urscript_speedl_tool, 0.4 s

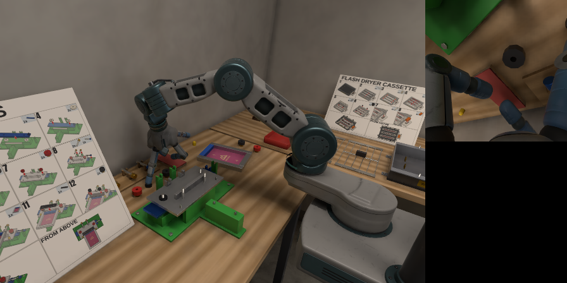R -131 503 856, 17 94 29, -87 1 49, 20, tips 0 -19 128, 124 0 139, 0 20 128, -124 0 139. Base. Camera 551, 2 44 90, 100 -5 0

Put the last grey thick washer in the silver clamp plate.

speedl(in_tool([0.008, 0.001, 0.020, 0.00, 0.00, 0.00]), a=5)
rq_move(223)
set_thumb([0.000, 0.000, 0.000])
set_index([0.002, 0.000, -0.003])
set_middle([0.000, 0.000, 0.000])
set_ring([0.000, 0.000, 0.000])
set_base([0.000, 0.000, 0.000])
